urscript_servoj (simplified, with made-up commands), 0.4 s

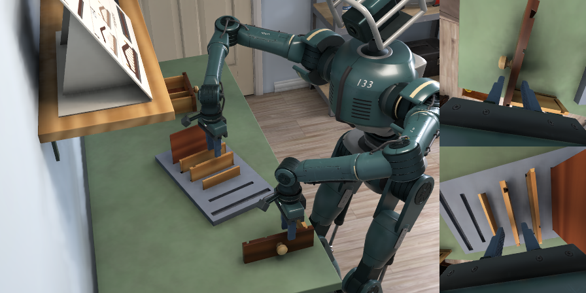R joints 109 56 -119 107 -84 75 -129, 441 -271 109, 0 0 -100, -5 -100 0, 36. L joints 104 33 -118 99 -82 68 -135, 465 146 79, 1 0 -100, -29 -96 0, 36. Torso joints 416. Base. Camera 1258 1126 1281, -42 -70 -58, -83 55 -6
right: servoj([1.9027, 0.9687, -2.0711, 1.8752, -1.4577, 1.3046, -2.2487])
right: rq_move(171)
left: servoj([1.8098, 0.5752, -2.0601, 1.7325, -1.4248, 1.1884, -2.3586])
left: rq_move(172)
set_torso([0.416])
set_base([0.000, 0.000, 0.0000])

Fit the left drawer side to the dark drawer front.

right: servoj([1.8316, 0.9529, -2.0928, 1.8560, -1.5111, 1.2349, -2.2391])
left: servoj([1.7766, 0.5577, -2.1021, 1.7158, -1.4518, 1.1306, -2.3535])
